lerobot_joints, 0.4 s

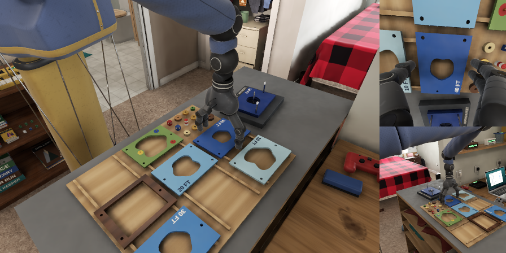R joints 100 26 -125 99 -58 5 -1, 764 -130 901, -1 1 -100, -95 31 1, 128, tips 0 -76 176, 15 75 178, -15 75 178. Torso joints 806. Camera 953 -728 1438, -35 69 -63, 91 42 -4
{"j1.pos": 100.0, "j2.pos": 26.0, "j3.pos": -125.0, "j4.pos": 98.7, "j5.pos": -58.2, "j6.pos": 4.7, "j7.pos": -0.6, "grip.pos": 84, "thumb_x.pos": 0.0, "thumb_y.pos": -76.3, "thumb_z.pos": 176.3, "index_x.pos": 15.2, "index_y.pos": 74.7, "index_z.pos": 177.8, "middle_x.pos": -15.2, "middle_y.pos": 74.8, "middle_z.pos": 177.9, "t1.pos": 806.5}

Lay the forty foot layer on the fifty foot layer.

{"j1.pos": 99.5, "j2.pos": 25.6, "j3.pos": -126.1, "j4.pos": 98.3, "j5.pos": -56.8, "j6.pos": 4.2, "j7.pos": -1.0, "grip.pos": 70, "thumb_x.pos": 0.0, "thumb_y.pos": -64.3, "thumb_z.pos": 176.8, "index_x.pos": 15.2, "index_y.pos": 64.6, "index_z.pos": 178.3, "middle_x.pos": -15.2, "middle_y.pos": 65.2, "middle_z.pos": 178.4, "t1.pos": 806.1}
